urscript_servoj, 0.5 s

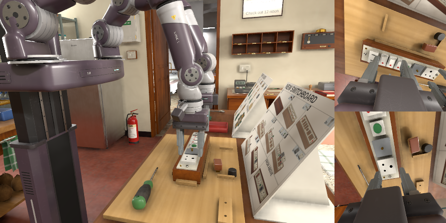R joints -15 57 16 89 -1 17 -72, 456 -81 96, 0 -1 -100, 100 -2 0, 48. L joints -13 46 36 71 0 27 21, 479 92 121, 0 0 -100, 13 -99 0, 55. Torso joints 869. Base. Camera 551 -662 363, -26 93 -24, 96 26 -3
servoj([-0.2675, 1.0023, 0.2857, 1.5582, -0.0230, 0.2935, -1.2588]) # right
rq_move(126) # right
servoj([-0.2311, 0.7959, 0.6354, 1.2414, -0.0076, 0.4700, 0.3635]) # left
rq_move(105) # left
set_torso([0.869])
set_base([0.000, 0.000, 0.0000])

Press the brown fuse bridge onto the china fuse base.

servoj([-0.0397, 0.9469, 0.2295, 1.5250, -0.0049, 0.4428, -1.4409]) # right
rq_move(140) # right
servoj([-0.4076, 1.1612, 0.4231, 0.8745, -0.0004, 0.6783, 0.5323]) # left
